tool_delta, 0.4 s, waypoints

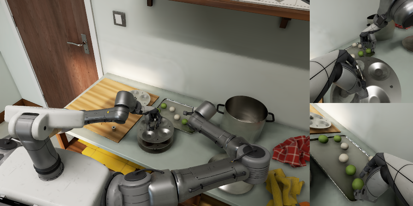R 196 913 909, -14 99 2, 15 0 99, 22, tips 14 23 134, 17 77 136, 7 47 80, -11 44 71. L -4 859 834, 25 93 -26, -71 -1 -71, 7, tips 17 -34 122, 19 -66 124, 7 -48 67, -11 -47 60. Base. Camera 1768, 0 64 77, 100 1 0

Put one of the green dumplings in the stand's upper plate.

R499500504500500500490t501506500i500490499m500500500r500500500 L479505476500500500508t499506500i499493500m500501504r500501503 B500500500
